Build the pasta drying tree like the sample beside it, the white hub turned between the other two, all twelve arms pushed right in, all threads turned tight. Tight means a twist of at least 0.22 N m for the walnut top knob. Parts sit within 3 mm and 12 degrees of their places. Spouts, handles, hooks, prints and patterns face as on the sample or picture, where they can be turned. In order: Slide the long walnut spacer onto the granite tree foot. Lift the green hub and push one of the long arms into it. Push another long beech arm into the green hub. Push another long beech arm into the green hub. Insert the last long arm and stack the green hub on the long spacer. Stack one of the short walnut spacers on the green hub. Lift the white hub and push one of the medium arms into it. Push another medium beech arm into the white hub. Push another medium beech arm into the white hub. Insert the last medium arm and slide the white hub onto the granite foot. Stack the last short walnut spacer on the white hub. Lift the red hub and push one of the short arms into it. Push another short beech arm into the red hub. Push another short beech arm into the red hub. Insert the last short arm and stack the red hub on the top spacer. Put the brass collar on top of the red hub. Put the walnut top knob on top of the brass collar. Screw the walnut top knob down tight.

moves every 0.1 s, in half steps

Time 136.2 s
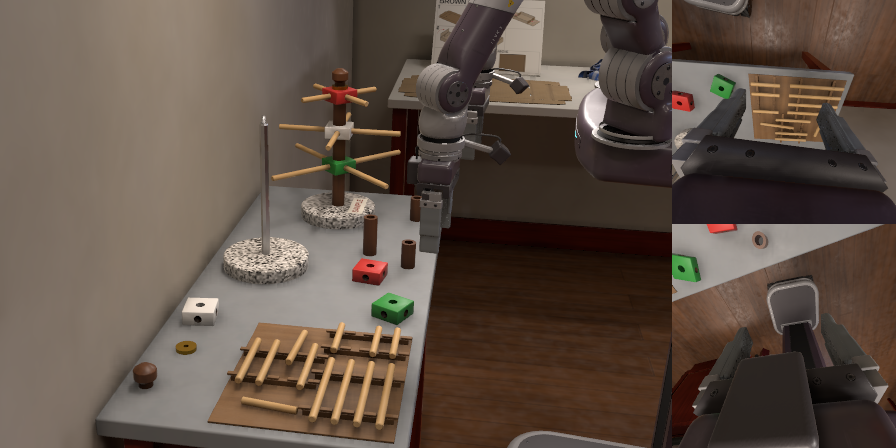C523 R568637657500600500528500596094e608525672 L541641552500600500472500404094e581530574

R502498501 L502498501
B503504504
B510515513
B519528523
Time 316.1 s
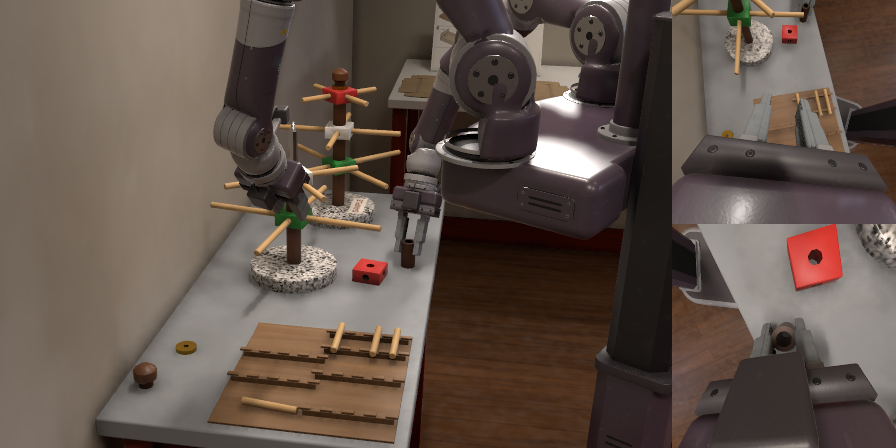C523 R539693655483591461408500540029e570581648 L485634564525573564589510455033e494526524

R501472498
R501452498
R497432498500502500500
R484412495500508500500
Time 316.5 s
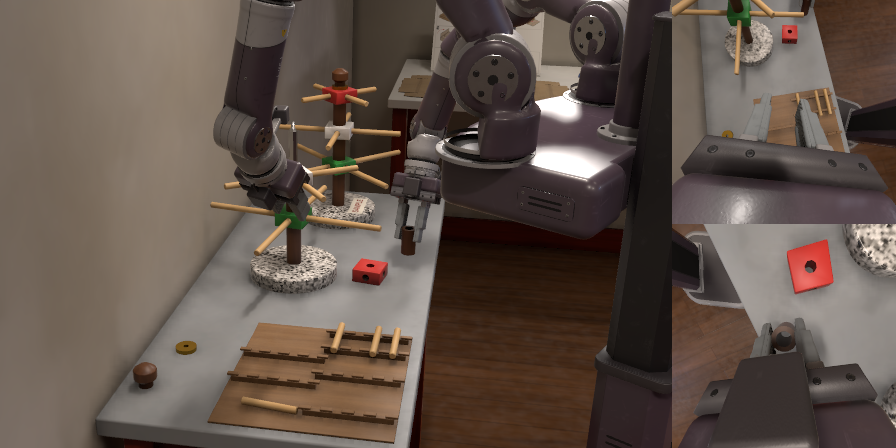C523 R539683655482591462409499540029e570571648 L485634564525573564589510455033e494527524

R470400491500514500500
R460392489498518499500
R454386488497520501500
R452386487497520501500
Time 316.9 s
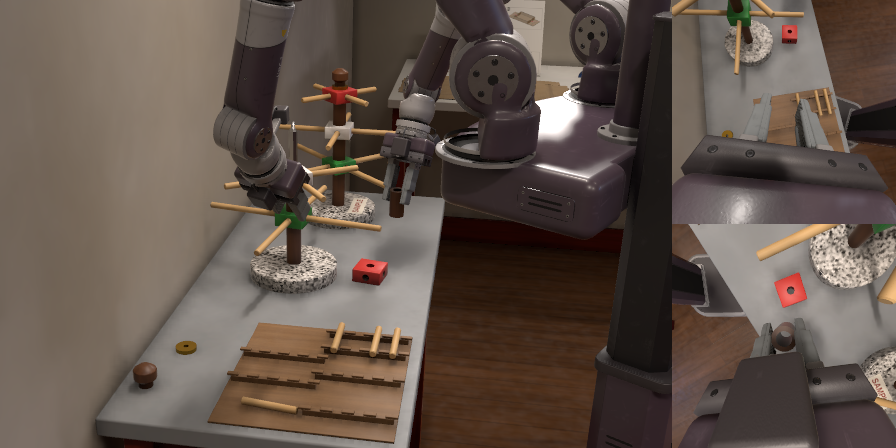C523 R530661654478591465414499552029e568551643 L485634564525573564589510455033e494527524

R449388487497522501500
R445388487497524501500
R442390488497526501500
R437392487498526499500
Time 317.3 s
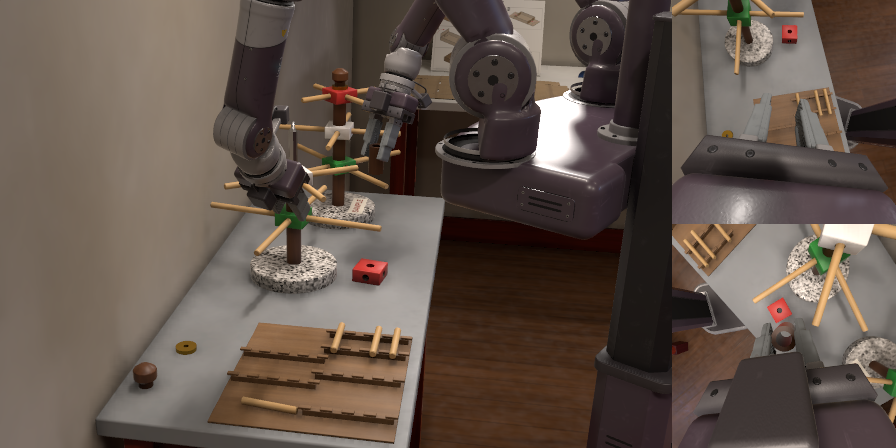C523 R519637651472591469425499566029e568534635 L485634564525573564589510455033e494527524

R432396484500528500500
R428400484499532502500
R422406482499536502500
R413418481499538502500
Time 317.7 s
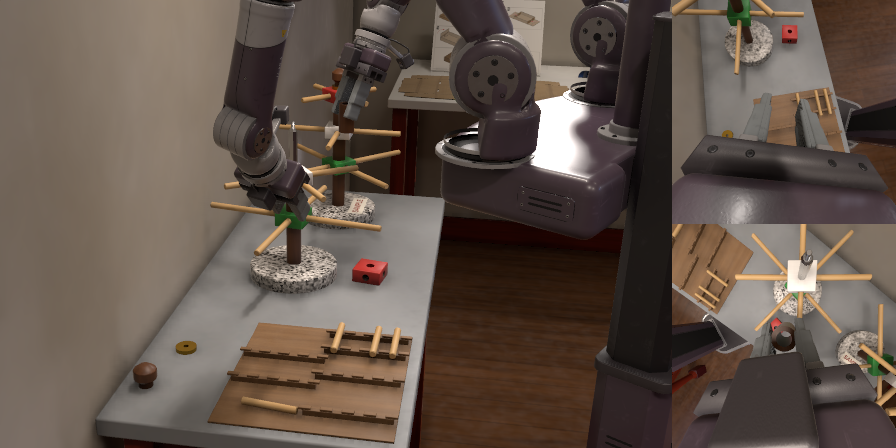C523 R503616648465591477443499582029e566522626 L485634563525573564589510455033e494527524

R407432480499542502500
R408456481499542502500
R416478483499540502500
R444500489499526502500
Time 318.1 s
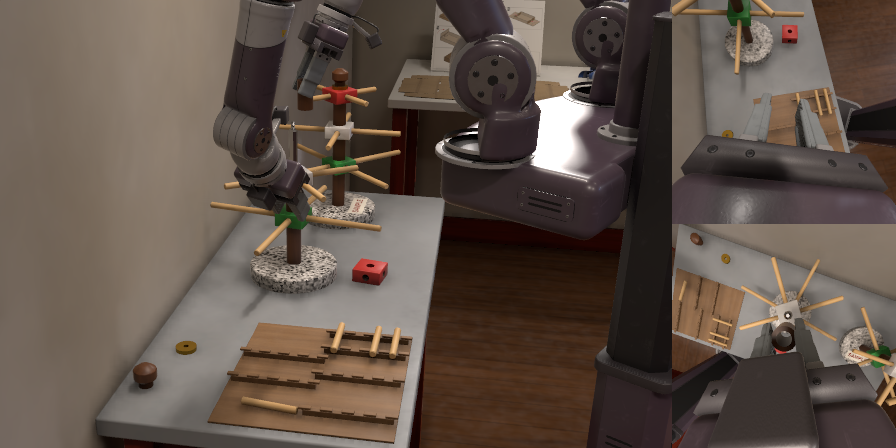C523 R483606644460591488470500595029e559521620 L485634563524573564589510455033e494526524

R474512496501512503500
hold
R503502502500502500500
hold
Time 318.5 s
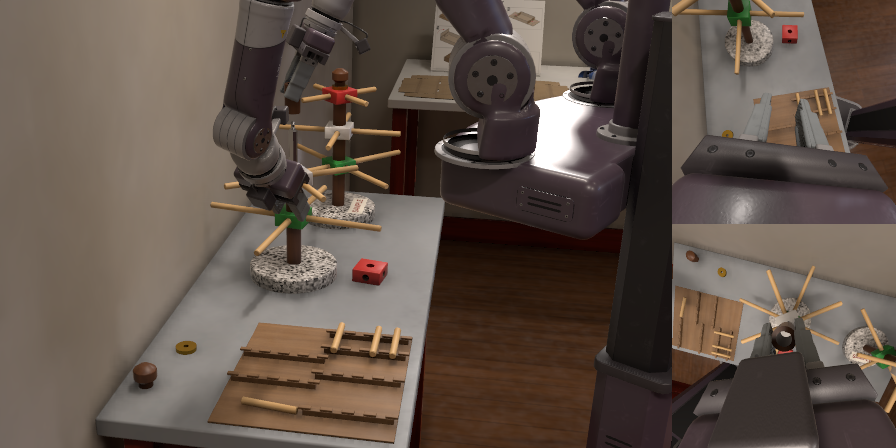C523 R479607643459590490476499597029e557523619 L485634563524573564589510455033e494526524

hold
hold
hold
R504498500
hold
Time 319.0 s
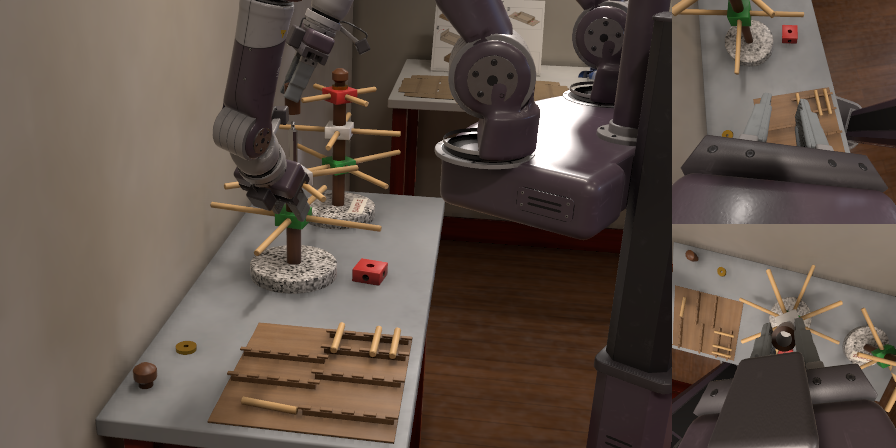C523 R479608643459591490476500597029e557523620 L485634563525573564589510455033e494527524

R504498500
hold
hold
R503504499
R503510499
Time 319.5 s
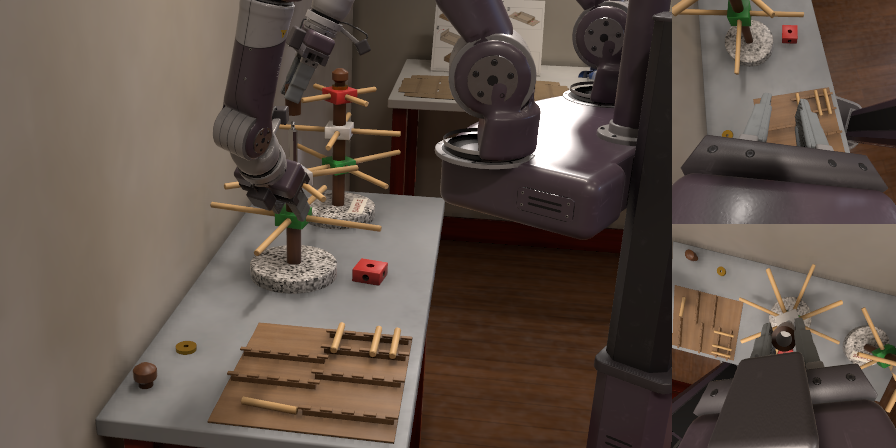C523 R479609643459591490476500597029e557524620 L485634563525573564589510455033e494526524

R503516502499500502500
R503522502
R504526500
R503526499
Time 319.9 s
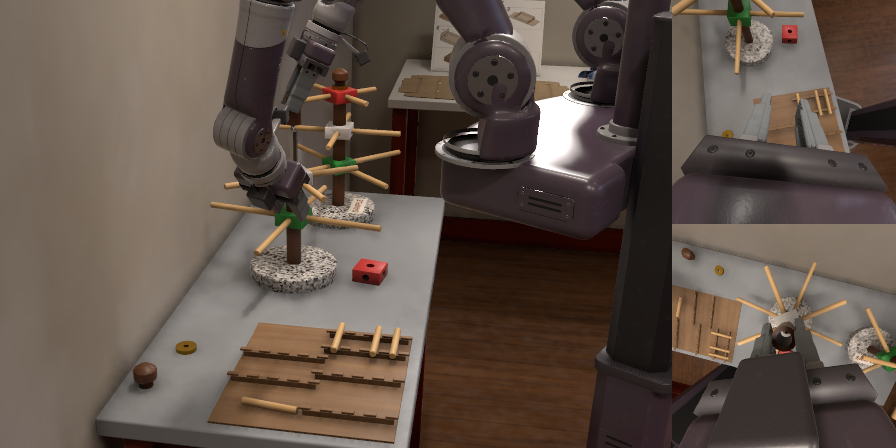C523 R479614644458590490476500597029e556526620 L485634563525573564589510455033e494526524

R503524499
R503522499502500501500
R504516500
R504510500
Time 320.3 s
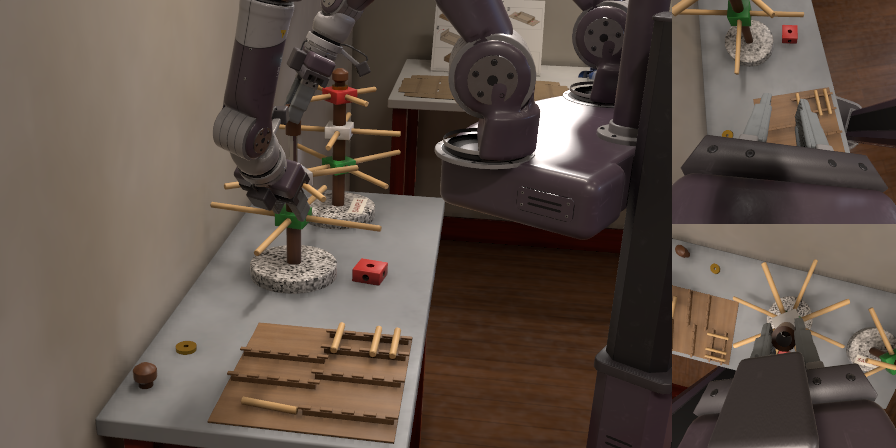C523 R479618644458590490476499597029e555529621 L485634563525573564589510455033e494526524

R503504499
hold
hold
hold
R503510499
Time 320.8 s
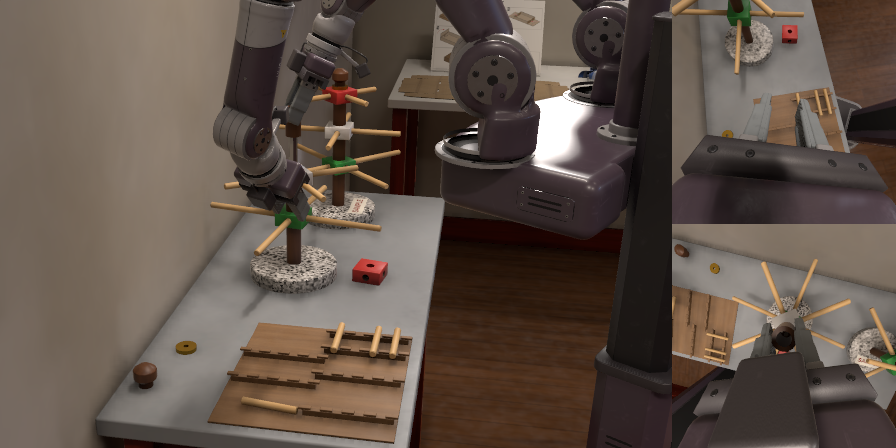C523 R479619644458590490476499597029e555529621 L485634563525573564589510455033e494526524

R503526499
R503552499
R503570499
R503566499
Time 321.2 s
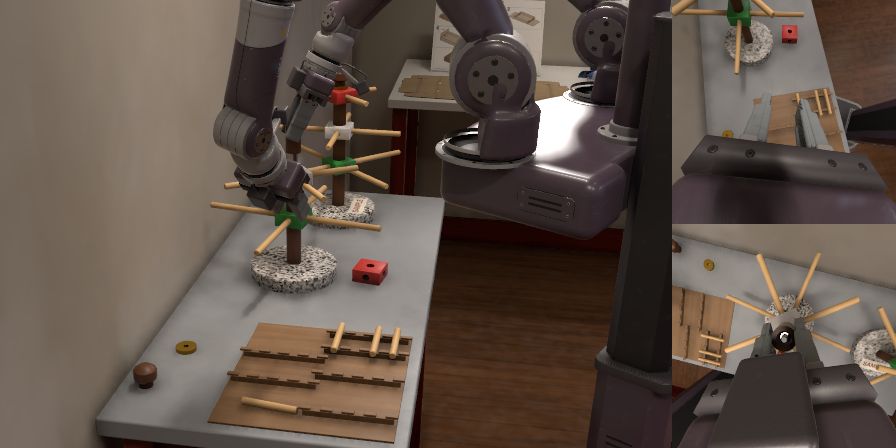C523 R479629644458590490476499597029e552536622 L485634563524573564589510455033e494526524

R504546498
R506526499
R506514499
hold
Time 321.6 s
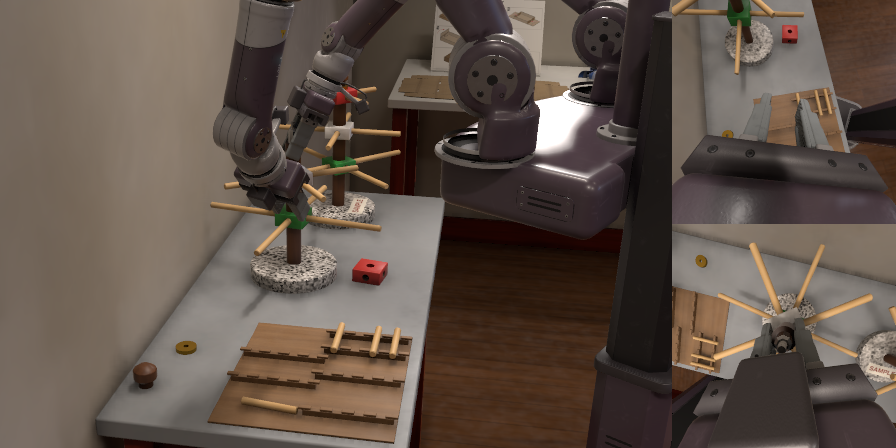C523 R479636644458590490476499597029e551540623 L485634563525573564589510455033e494526524

hold
hold
R504502498500500500517
hold
hold
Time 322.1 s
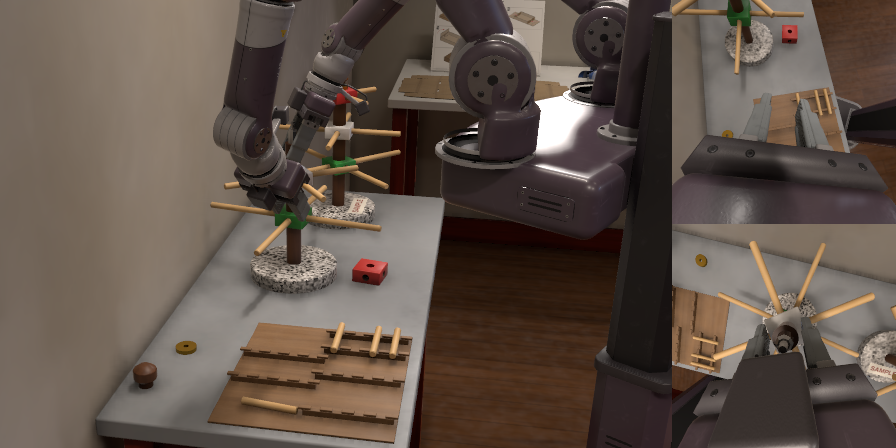C523 R479637644458590490476499597046e551541623 L485634563525573564589510455033e494527524

hold
R506490501
R512476503
R526462507498502499500
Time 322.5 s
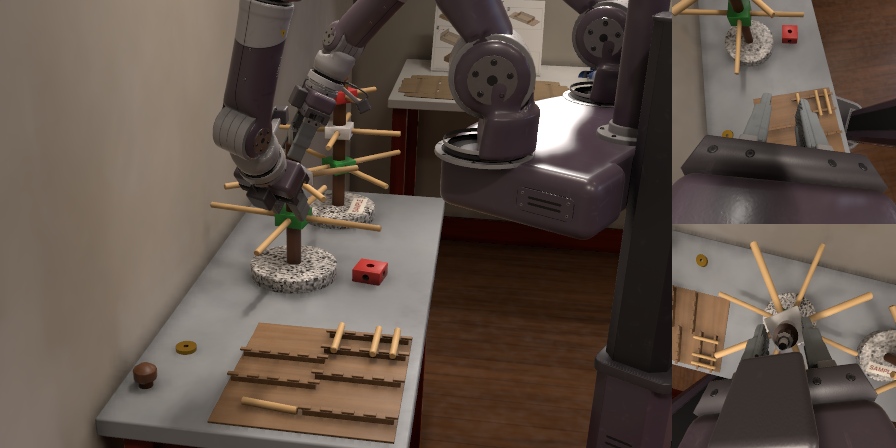C523 R480635644458590490476499597046e552539623 L485634563525573564589510455033e494526524

R544454513497506498500
R569470521491518492500
R594506527485532486500
R609538532479544480530
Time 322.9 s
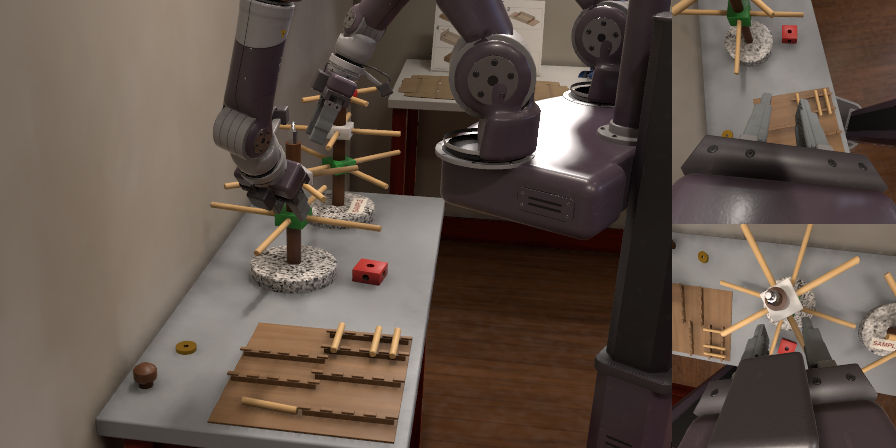C523 R494630648461592490489506599046e559531625 L485634563525573564589510455033e494527524

R616556536476554478500
R617568535474562474500
R615574531470568472500
R604580526468574468500
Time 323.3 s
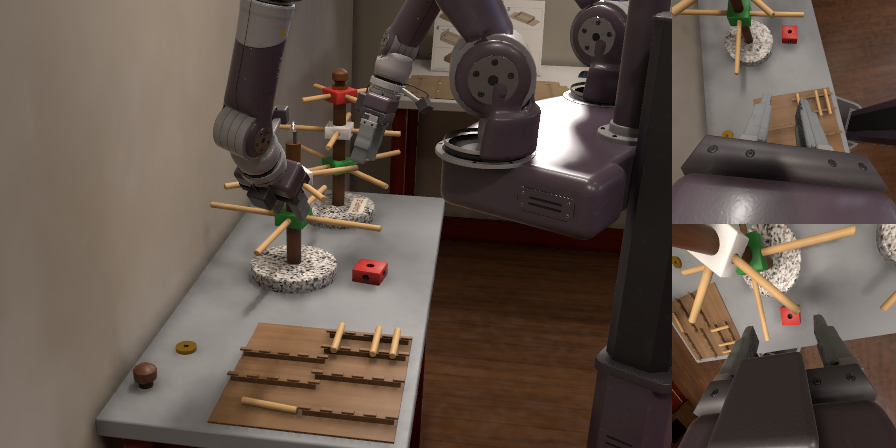C523 R518644655472595486535524591076e564534634 L485634563525573564589510455033e494527524

R592588519464580466500
R574592510463584465500
R548592502463586465500
R520592491464588464500
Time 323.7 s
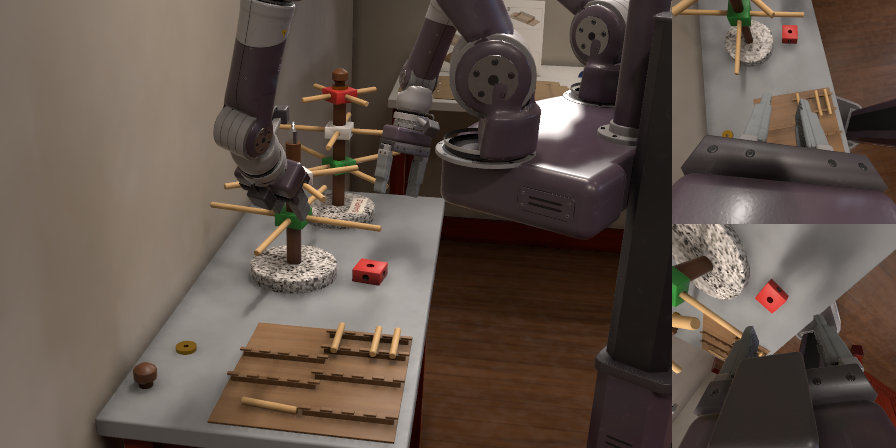C523 R533663658483594472585528545076e565550646 L485634564524573564589510455033e494526524

R491592480464588464500
R467586473464582466500
R452578468468574471500
R453562469478556479500
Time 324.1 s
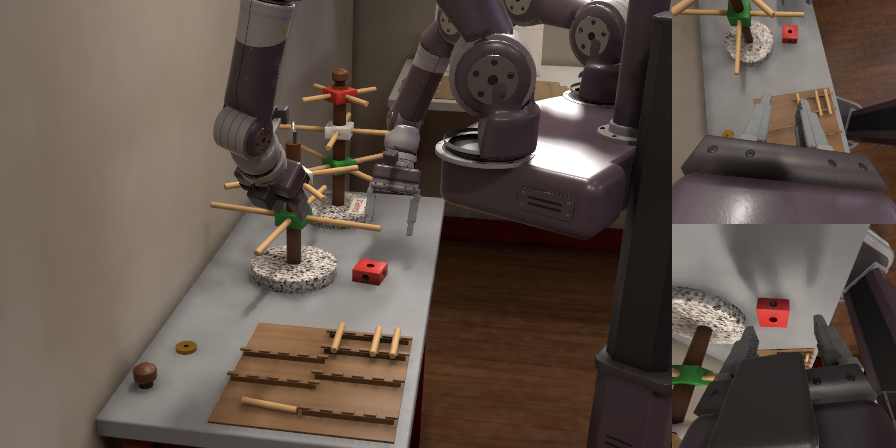C523 R527682653486589456598507481076e561574648 L485634564524573564589510455033e494526524

R466542475487532490500
R481522486495514497500
R493508493500506500500
hold
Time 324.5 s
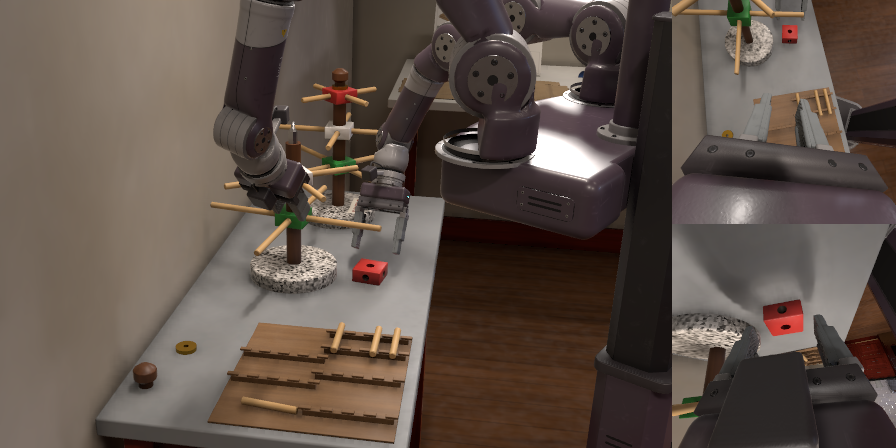C523 R522689649484587453594499466076e559583646 L485634563524573564589510455033e494526524

hold
hold
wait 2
R500496500
hold
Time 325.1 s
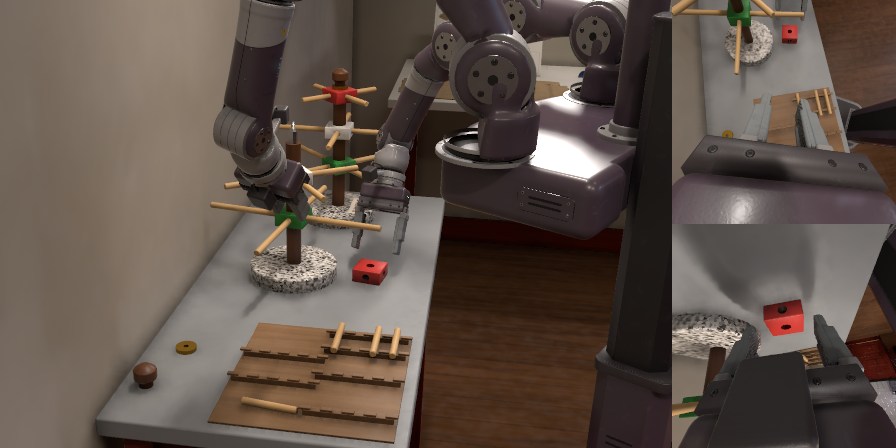C523 R522688649483587453594500466076e559582646 L485634564525573564589510455033e494526524

hold
hold
R499506494
R497514489
R497526482
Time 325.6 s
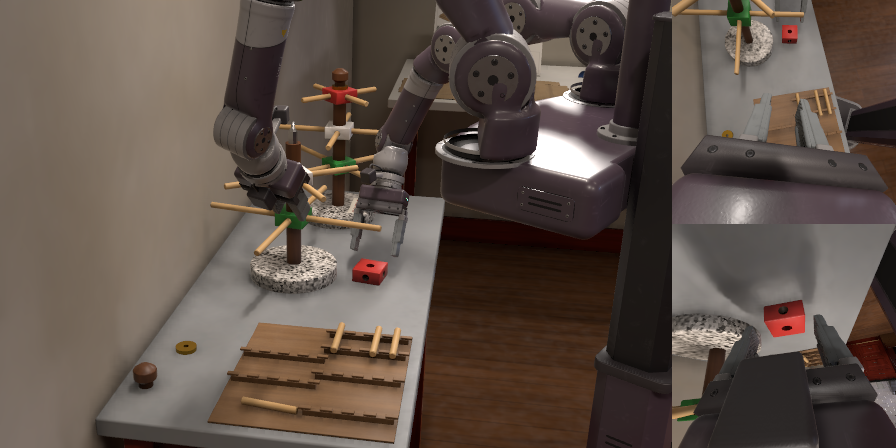C523 R521690648483587453594500466076e559584646 L485634564524573564589510455033e494526524

R496534479
R496534479
R495528481499500502500
R497520486
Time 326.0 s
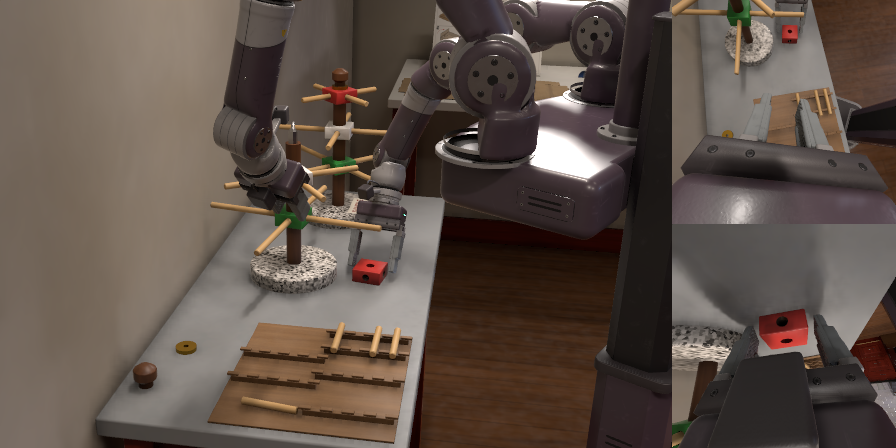C523 R520697644483587453594500466076e558591643 L485634563524573564589510455033e494526524

R500512493
hold
R501502498
hold
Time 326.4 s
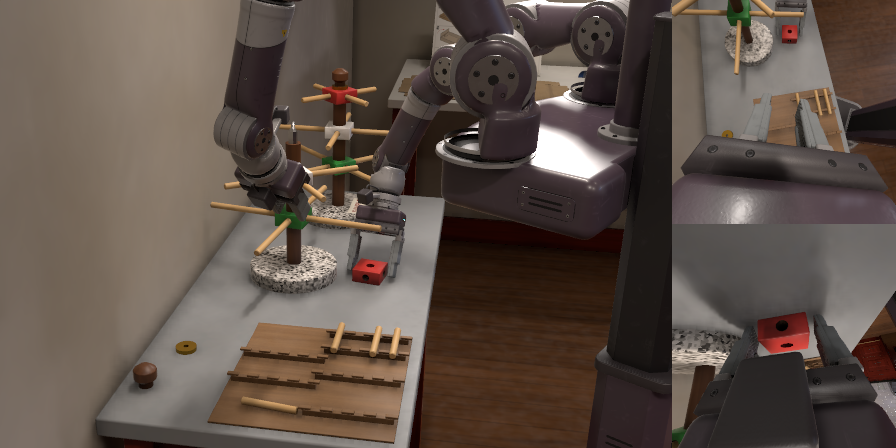C523 R520699643483586453594500466076e558593642 L485634563524573564589510455033e494527524

R501502498500500500460
R501502498500500500460
R502502497500500500460
R502502497500500500490
R502502497500500500490
R502502497500500500490
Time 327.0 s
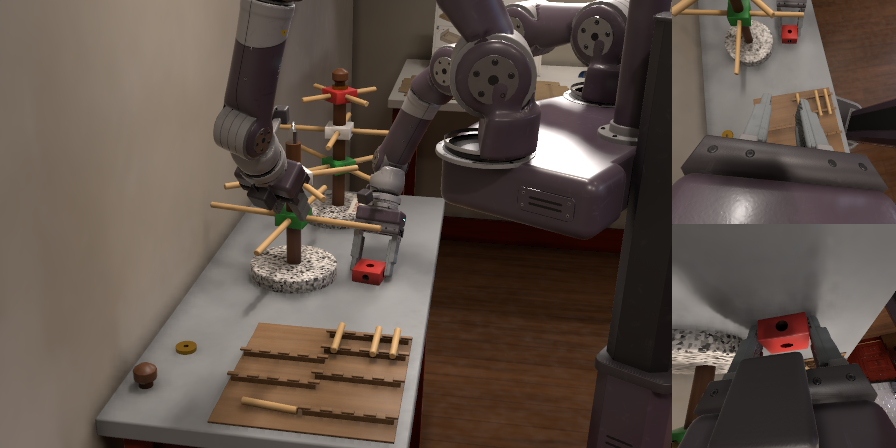C523 R520699643483587453594500466061e558593642 L485634563524573564589510455033e494527524

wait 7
R502502497500500500510
R502502497500500500507
hold
R499502497
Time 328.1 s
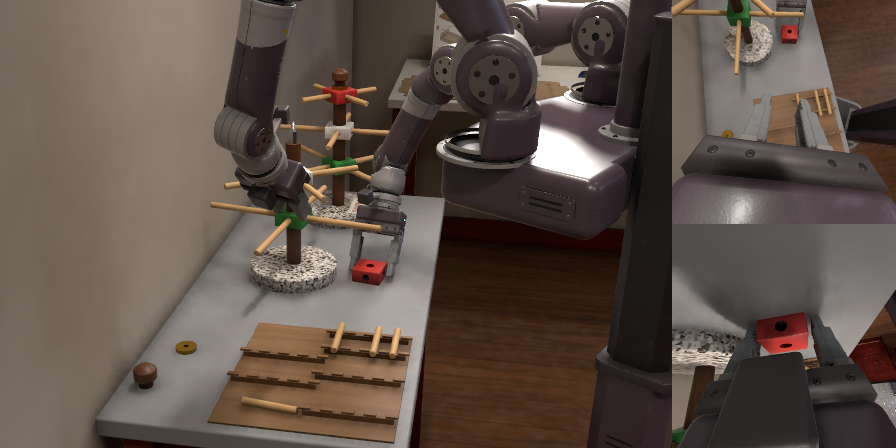C523 R520699643483587453594500466068e558593642 L485634563524573564589510455033e494527524

hold
R500498500
R500498500500500500460
R500498500500500500460
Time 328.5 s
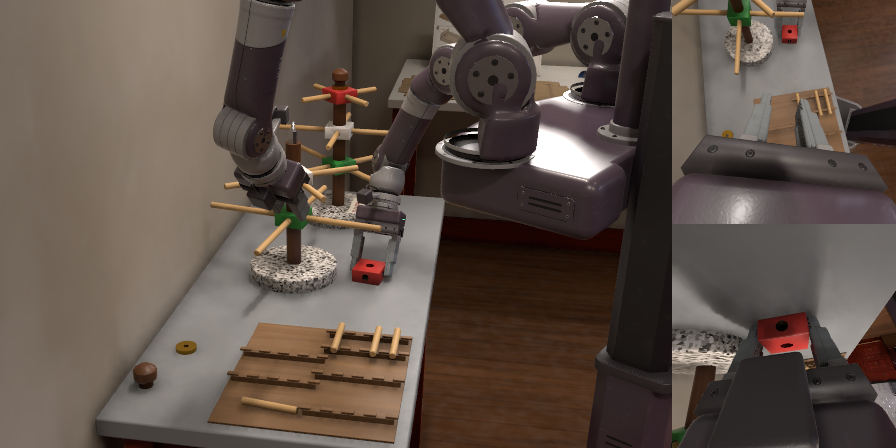C523 R520699644483587453594500466061e558592642 L485634564525573564589510455033e494527524

R503498499500500500490
R503498499499500502490
R503498499499500502490
R503498499500500500500
hold
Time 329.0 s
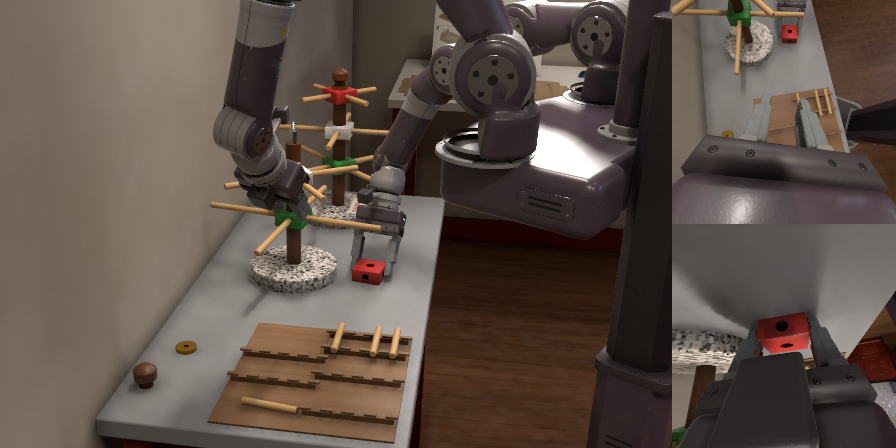C523 R520699644483586453594500466061e559593642 L485634563524573564589510455033e494526524

hold
R501498498500500500515
hold
R503498499
hold
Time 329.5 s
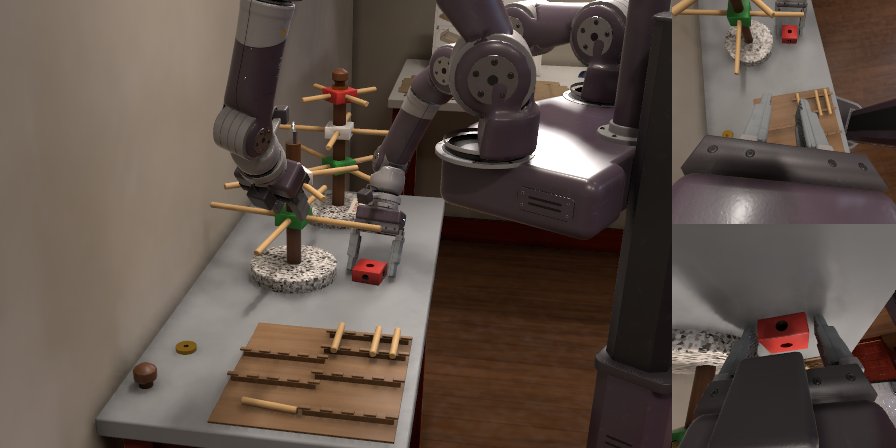C523 R520699644483587453594500466076e558592642 L485634563525573564589510455033e494526524

R503492502
R505482508
R508466517
R512450526
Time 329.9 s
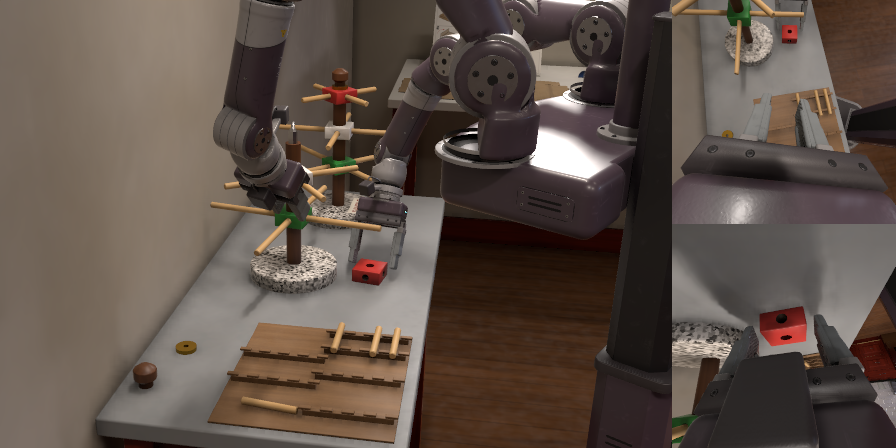C523 R521694646483587453594500466076e559589644 L485634564525573564589510455033e494526524

R512448526
R509458520
R506474513
hold
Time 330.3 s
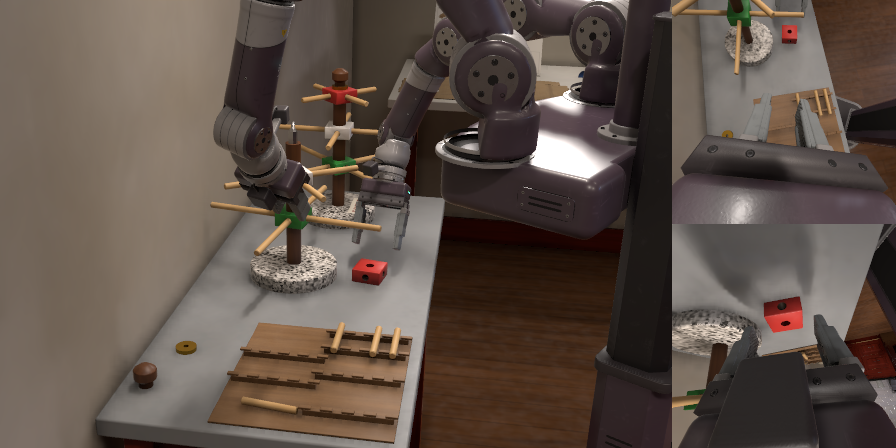C523 R522686650483587453594500466076e560581647 L485634564525573564589510455033e494526524

hold
hold
hold
R500506493
R498516487
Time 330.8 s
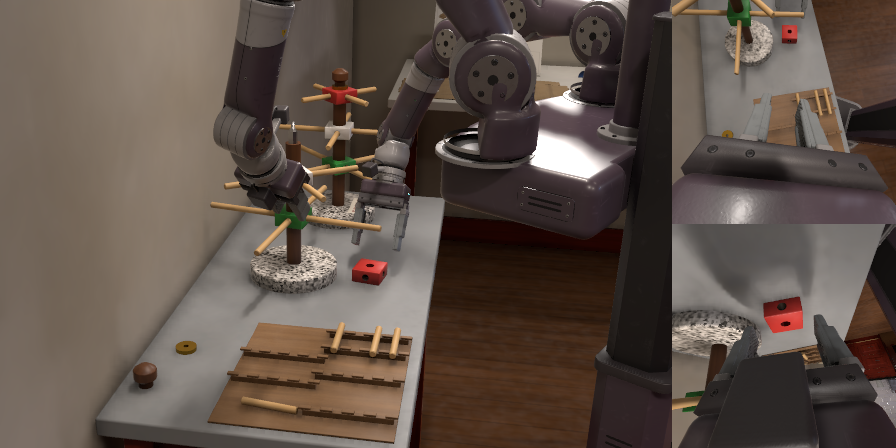C523 R522687649483586453594500466076e560581647 L485634564524573564589510455033e494526524

R495530481
R493540477
R494544475
R495538478
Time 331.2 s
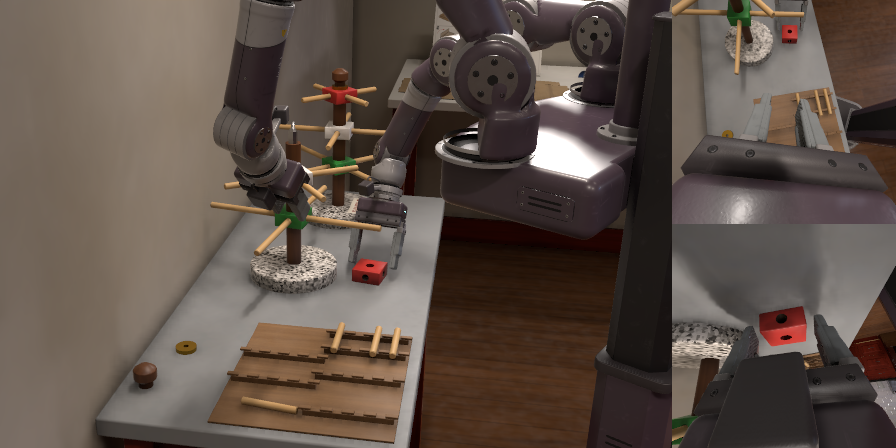C523 R520696645483586452594499466076e559589644 L485634564524573564589510455033e494526524

R495526485
R498514492
hold
R502502497
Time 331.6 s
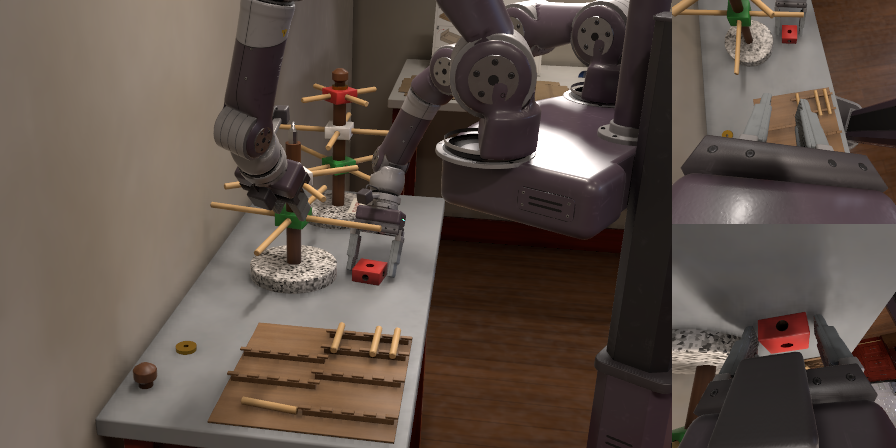C523 R520699643483587453594500466076e558593642 L485634563524573564589510455033e494526524

hold
R502502497500500500460
R502502497499500502460
R502502497499500502460
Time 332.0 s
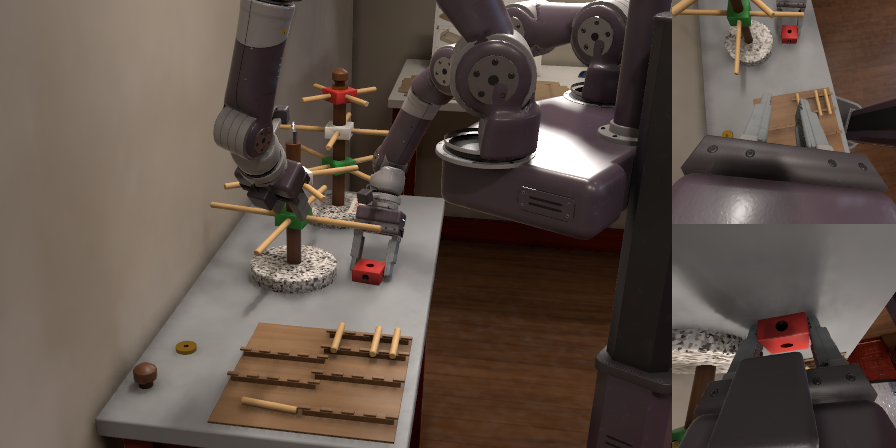C523 R520699643483586453594500466061e558593642 L485634563525573564589510455033e494527524

R502502497500500500490
R502502497500500500490
R502502497500500500490
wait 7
R502502497499500502510
R502502497499500502507
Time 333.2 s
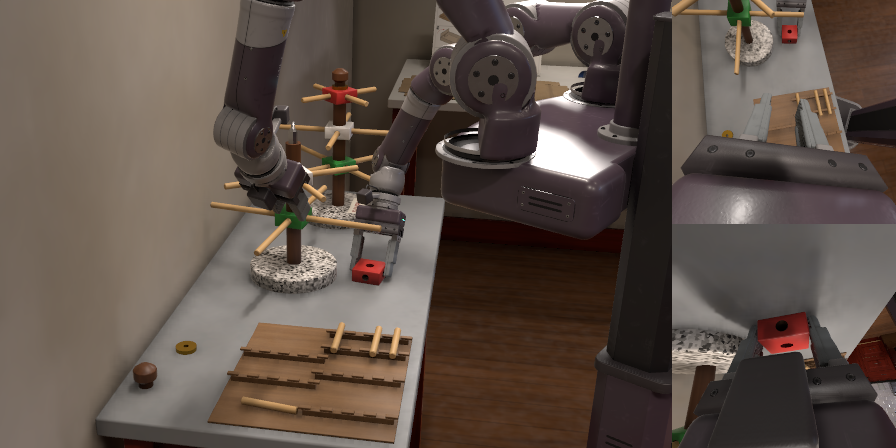C523 R520699643483586453594500466065e558593642 L485634563524573564589510455033e494527524

hold
hold
R504502498
R503498499
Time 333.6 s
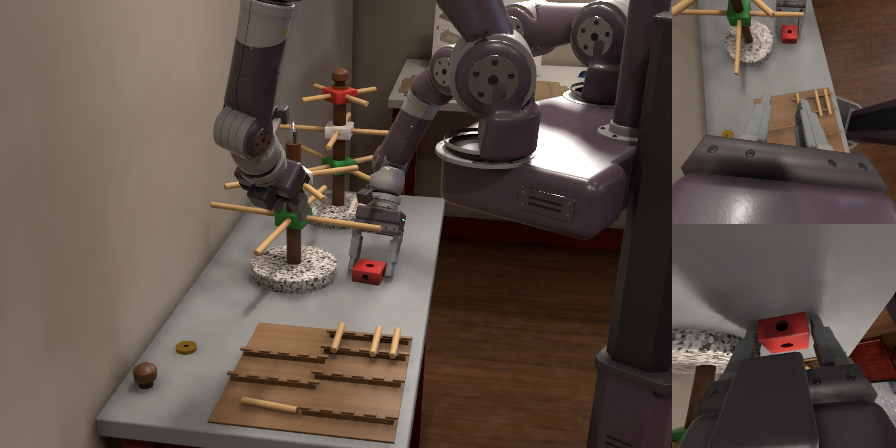C523 R520699643483586453594500466068e558593642 L485634563524573564589510455033e494527524

R503498499500500500460
R503498499502500501460
R503498499502500501490
R503498499500500500490
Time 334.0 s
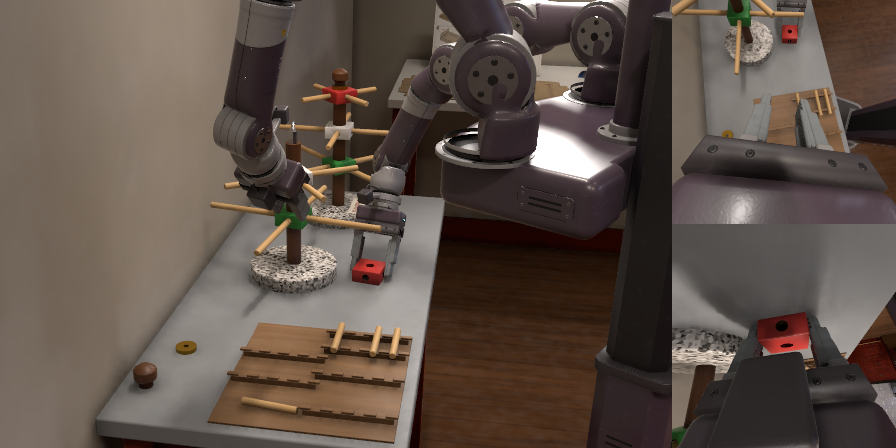C523 R520699643483587453594500466061e558592642 L485634563524573564589510455033e494526524

R503498499500500500490
hold
hold
hold
R503498499500500500515
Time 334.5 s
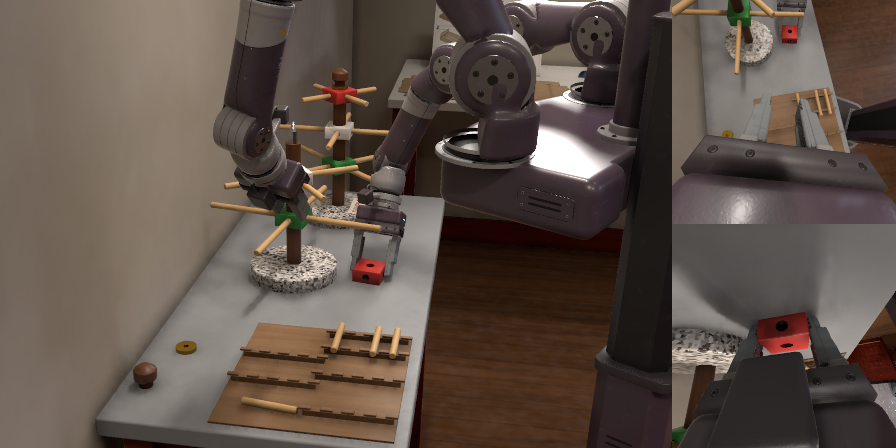C523 R520699643483587453594500466061e558592642 L485634563525573564589510455033e494526524

hold
hold
R500498500
R501492503
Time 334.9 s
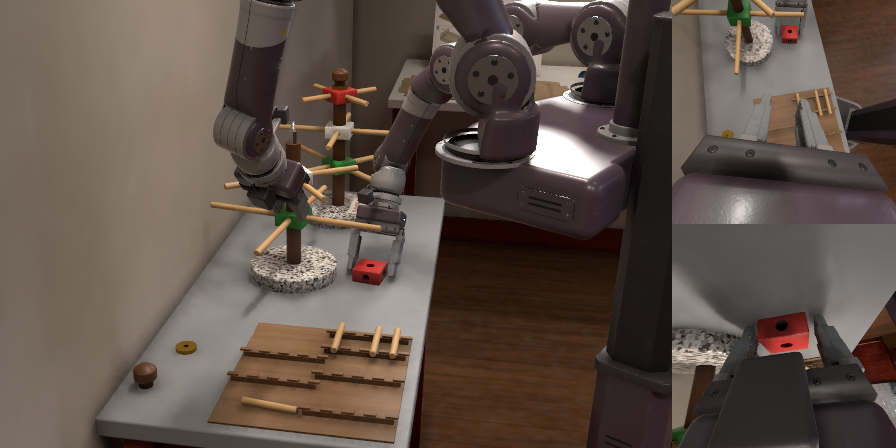C523 R520699644483587453594500466076e558592642 L485634563525573564589510455033e494526524

R505482508
R508466517
R512450526
R512448526
